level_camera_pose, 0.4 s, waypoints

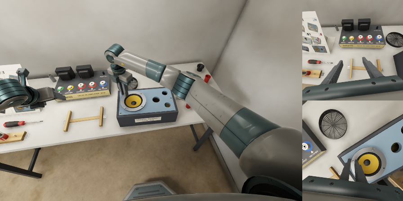R -155 587 515, 0 100 0, 83 0 -56, 16. L -479 512 403, -20 82 54, 94 0 35, 78. Base. Camera 723, 0 79 62, 100 0 0
R461647379500600500583500444016 L380628351480582554594500535078 B500500500

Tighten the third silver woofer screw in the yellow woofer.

R461647379500600500588500547016
